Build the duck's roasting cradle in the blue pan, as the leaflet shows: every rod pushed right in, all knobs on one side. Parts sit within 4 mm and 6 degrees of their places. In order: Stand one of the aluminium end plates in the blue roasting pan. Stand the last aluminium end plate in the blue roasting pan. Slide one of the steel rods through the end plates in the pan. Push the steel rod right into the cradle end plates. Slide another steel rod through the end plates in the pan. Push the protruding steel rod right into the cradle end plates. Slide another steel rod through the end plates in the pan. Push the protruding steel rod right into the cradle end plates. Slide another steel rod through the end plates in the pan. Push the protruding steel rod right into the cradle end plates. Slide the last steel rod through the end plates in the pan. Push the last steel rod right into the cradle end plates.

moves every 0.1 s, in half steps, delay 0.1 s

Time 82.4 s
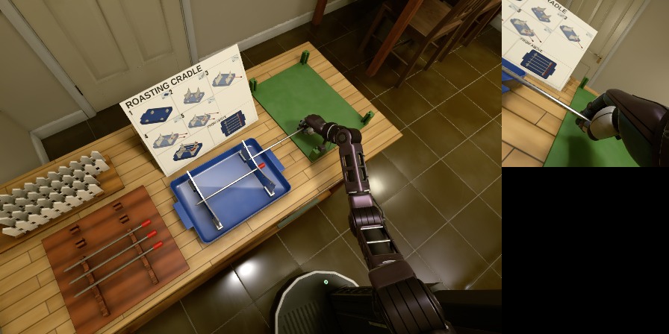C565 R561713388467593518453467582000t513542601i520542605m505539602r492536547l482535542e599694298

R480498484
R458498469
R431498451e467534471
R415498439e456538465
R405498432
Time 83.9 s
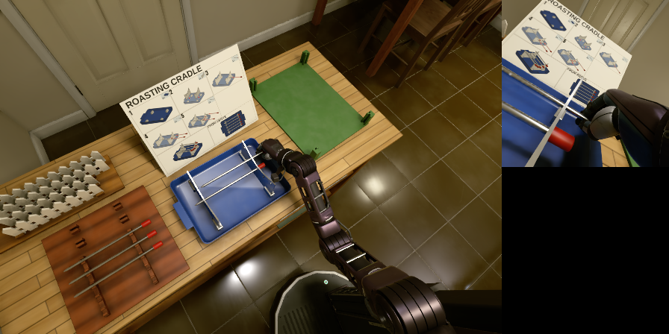C565 R522713362467593518453467582000t513542601i520542605m505539602r492536547l482535542e579708282

hold
hold
R501498499
R501500499
hold
hold
Rm499491495
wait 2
R496496496
R491496492
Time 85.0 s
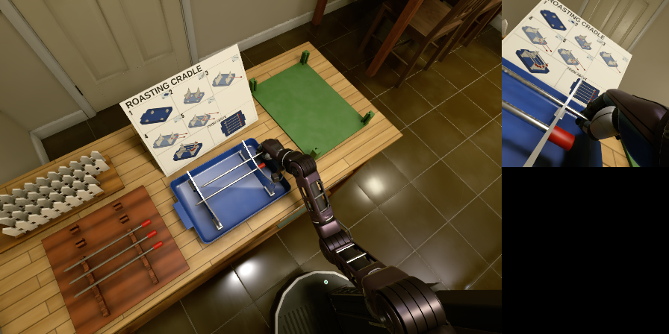C565 R523714362467593518453467582000t513542601i520542605m505539602r492536547l482535542e580708282

R486496489
R486498489
R484498488
R483498486
R487498488
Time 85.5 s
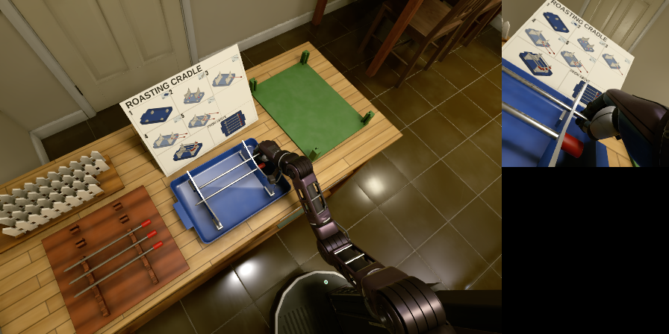C565 R519713360467593518453467582000t513542601i520542605m505539602r492536547l482535542e577708281

hold
hold
R501498499500500500500
hold
Rt502513493i498492496m500495497
Rt500499500i500499500m500499500
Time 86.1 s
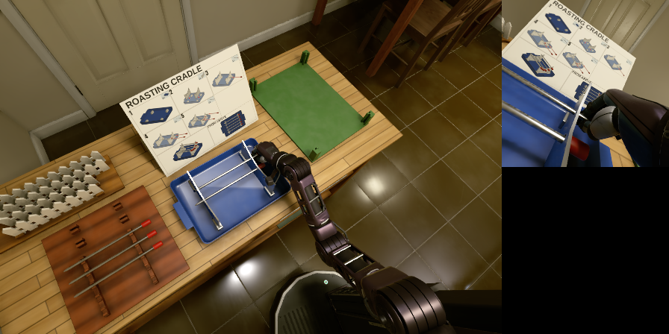C565 R518713359467593518453467582000t514542601i520542605m505539602r492536547l482535542e577708281

Rt499498500i500502500m500502500
Rt498496500i499503500m499504500
Rt499488501i499509499m500513501r500500501l500499501
Rt498482503i500511500m500517502r500498506l500498504
Rt498485503i499509500m500515503r500499504l500499503
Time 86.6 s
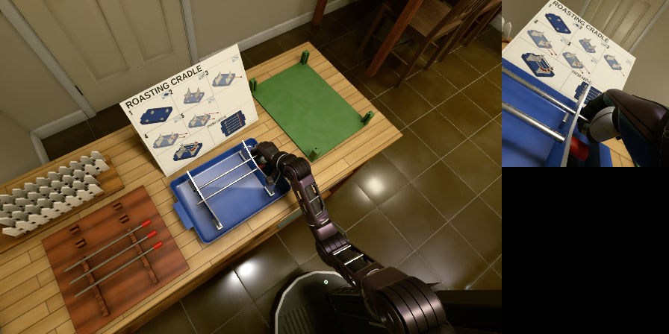C565 R518713359467593518453467582006t514531602i520551605m505549603r492535548l482534543e577708281

Rt499491502r500498504l501498503
Rr500499504l501499504
Rt500496501i500501500
R506498503t500495501r500500503
R520496514
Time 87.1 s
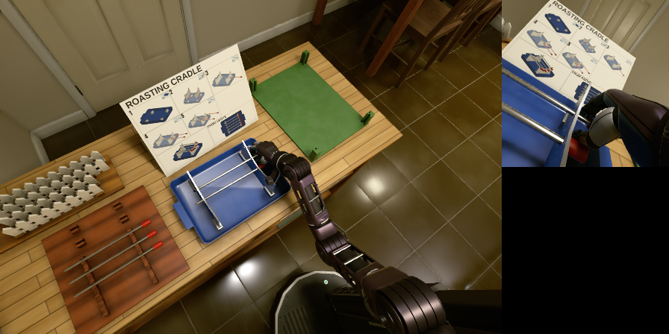C565 R518713359467593518453467582019t513524604i520556605m505557605r492533555l482532549e577708281

R535490527t499495500l500500501
R545484540502496504500t499496500
R539478540502492507500t500499500
R521476530502490510500t500502500
R496478510500490508500
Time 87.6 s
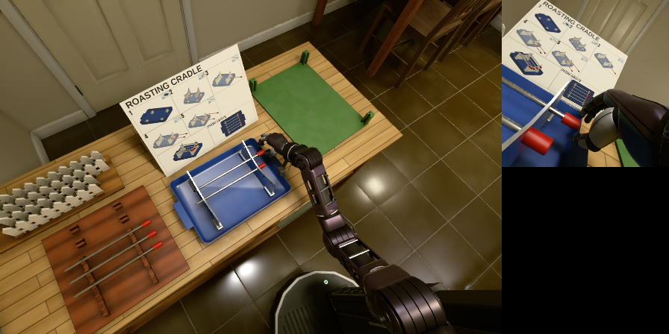C565 R526710367462591517451465580024t512520605i520556605m505557605r492534555l482532550e583705287

R476486491500490508500
R465492478500492506500
R467498477
R474498481
hold
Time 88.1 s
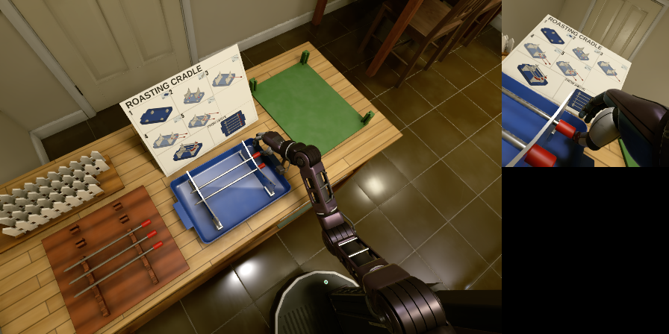C565 R520708364458590515448463577022t512522604i520556605m505557605r492534555l482532550e580705287

R493498493
hold
R498500496
hold
hold
Rt502500500
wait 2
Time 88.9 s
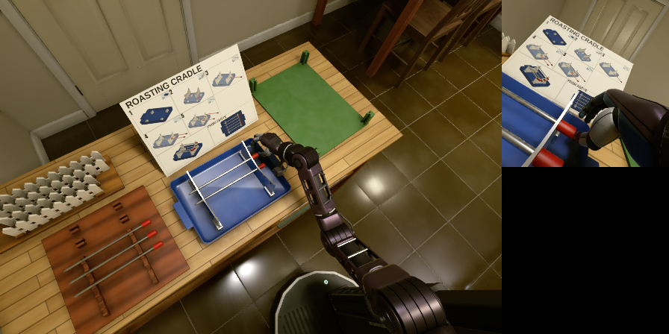C565 R519708364458590515448463577021t512522604i520556605m505557605r492534555l482532550e580705287

R497498497
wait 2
Rt502500500
hold
R501498499
R514488508501500501500
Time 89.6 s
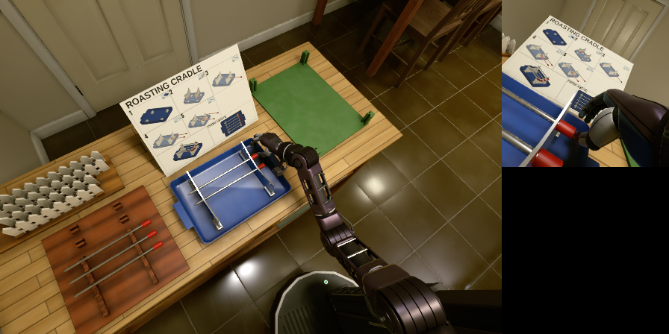C565 R519708364458590515448463577022t513522604i520556605m505557605r492534555l482532550e580705287

R525470515503500503500e506492514
R522442512510500507500t500500501e503492514
R504422496517500511500t499500500
R478424462520502511500
R451442432519502509500
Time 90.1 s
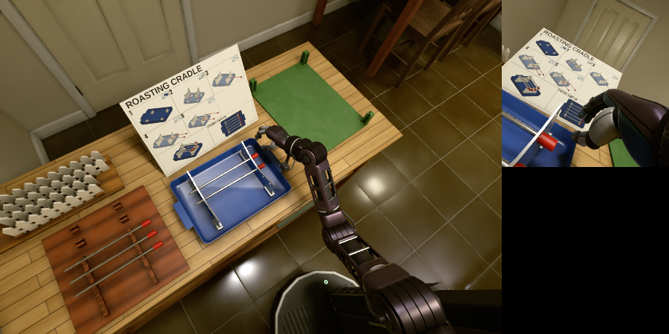C565 R521695364453585523451453573022t513522605i520556605m505557605r492534555l482532550e580704288

R435470411514502505500t499500500
R429488403511502502500
R429498400510504501500
R429498400508504500500
R429498400510504498500
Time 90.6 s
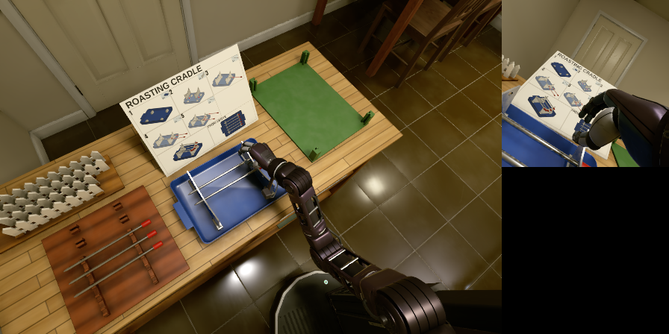C565 R505691343452581533454445570022t513522605i520556605m505557605r492534555l482532550e570711273

R429500400510502498500
R430500399508502500500
R430500399508502500500
R430500402508504500500
R430500402508504500500
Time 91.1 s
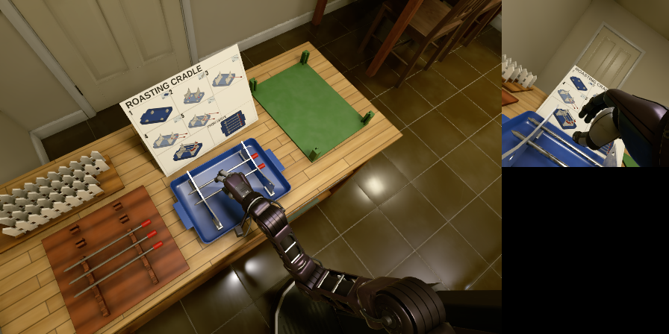C565 R488691319454579540456440566022t513522605i520556605m505557605r492534555l482532550e559713253

R430502402508504500500e471492432
R428504402508502500500e486494462
R425512408507502498500e490496490
R424522415503502497500e483492509
R420536425497500494500e475488523
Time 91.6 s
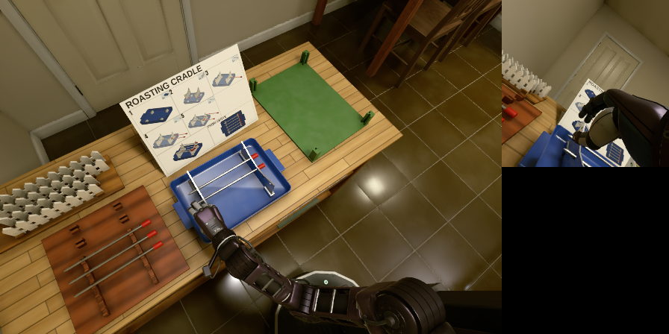C565 R470693297456577546457437564022t513522605i520556605m505557605r492534555l482532550e553712244

R419548432493500493500e467482526
R419554440490500493500e457478514
R419554443488500492500e451472509
R429548450489498495500e452470499
R441542458491498495500e457472490
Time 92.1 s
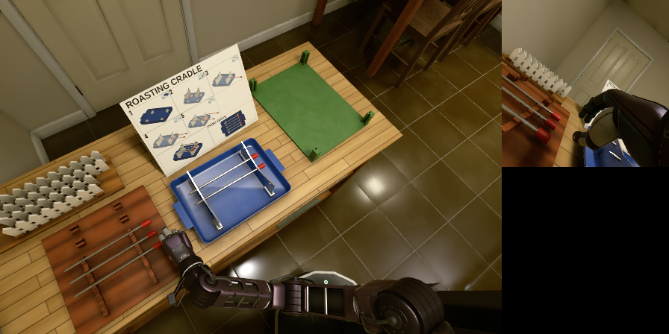C565 R452704283461582541454443568022t513522605i520556605m505557605r492534555l482532550e546707247

R455532469493498496500
R470520477494500497500
R484508488
hold
hold
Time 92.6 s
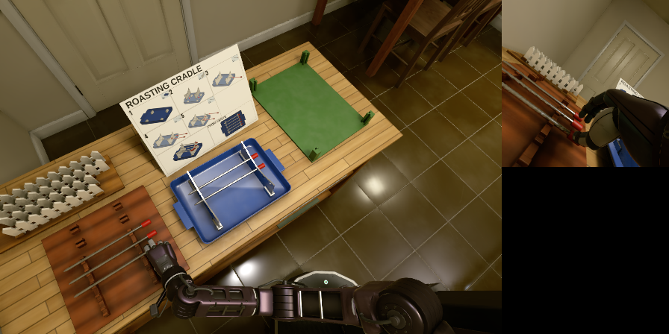C565 R443710278463585538452448571022t513522605i520556605m505557605r492534555l482532550e538702244

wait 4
R506498500
hold
hold
hold
R494512503
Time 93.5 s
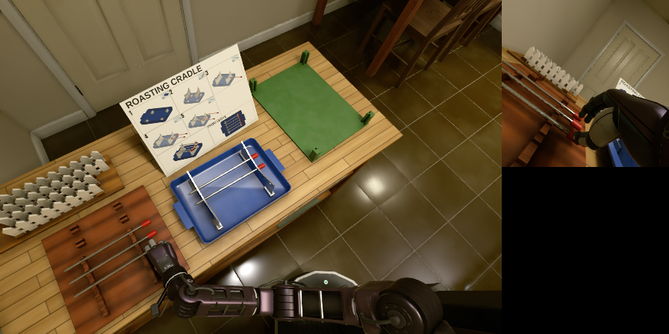C565 R444710278463585537452448571022t513522605i520556605m505557605r492534555l482532550e538702244

R489526509500498500500
R483536512
R482538513
R485532510
R490524507
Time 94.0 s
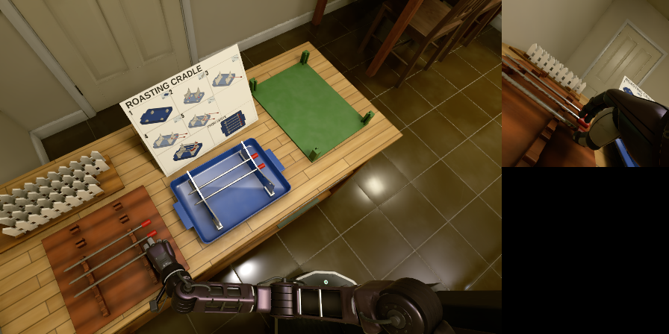C565 R440718280463585537452448570022t513522605i520556605m505557605r492534555l482532550e536701246

R494512503
hold
hold
hold
Rt500505500i500496500m500496500
R503498500
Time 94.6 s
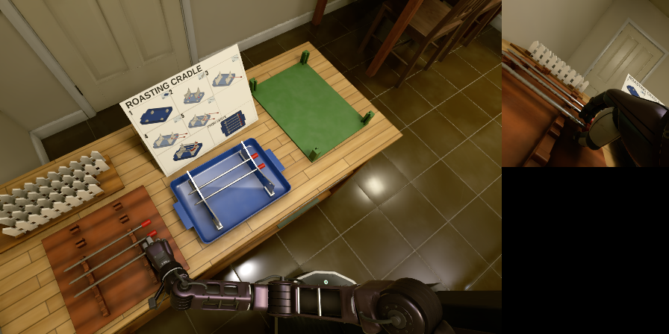C565 R439720281462585537452448570021t513523605i520556605m505556605r492534555l482532550e536700247

Rt500505500i500496500m500496500
Rt500505500i500495500m500496500
Rt500505500m500496500
Rt500505500i500495500m500496500
Rt500500499i500495500m501500500
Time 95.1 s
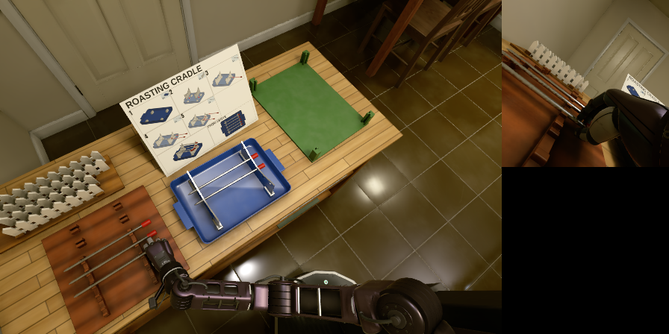C565 R439720281462585537452448570008t513529605i520549605m505551605r492534555l482532550e536700247

Ri500495500m500501500
Ri500495500
Rt500506499i499498499m500497499
Rt501516495i498494497m500492497r500500498l500501498
Rt501518494i498493496m500491496l501500498
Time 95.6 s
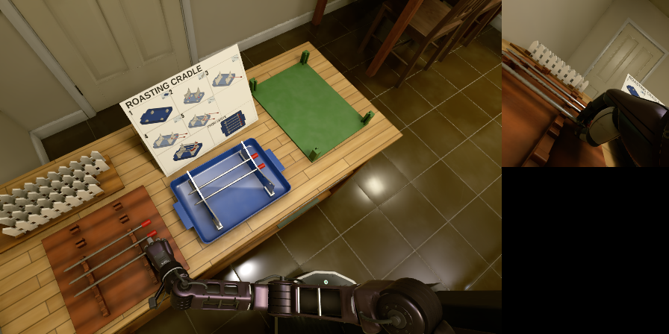C565 R439720281462585537452448570004t513531604i520545605m505550605r492534555l482533550e536700247

R501486499t501517493i498492496m499492496r500500497
R503468500t501510496i499495498m499496498l501500498
R510446504501498501500t502512494i498493497m499496498r500500498
R524426512503498503500t500491503i501503501m500500503r500500503l499500502
R546418527504500504500m501500503
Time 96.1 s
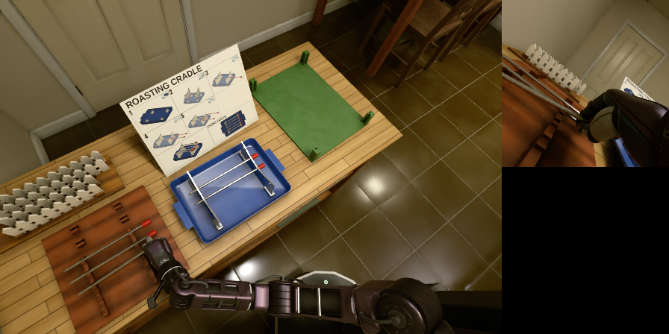C565 R441712282462584537451447569000t512537602i519544604m504544603r492534552l483533547e537701247

R569420543507502507500m501499502
R585430555510502507500t501504499i499499500m500499499
R591434561510502507500t502520492i498492497m499493495r500501498l501501499e555530549
R595442562509502505500t504532484i497486494m499488492r500500497l501500498
R598452565507502504500t504533481i497485492m499485490e558524538
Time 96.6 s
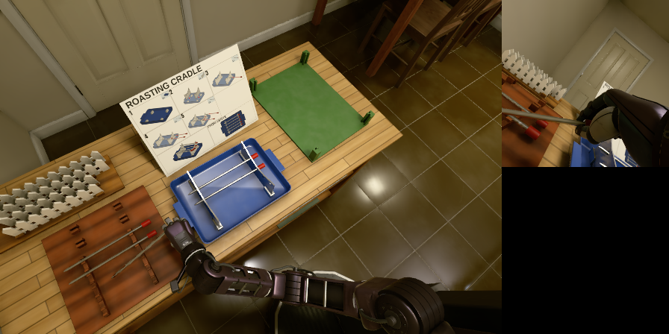C565 R460695295458580543455440566000t514536603i520543604m504543604r492534553l482533549e548708256

R603468566t503528483r500500498l500500498e562526525
R604484570t503525485i495486492m500487492r499500498l500500498e567522530
R606494572t502525485i497485492r499500498
R607498573499502499500r499500498l501501498
R606498572497502497500
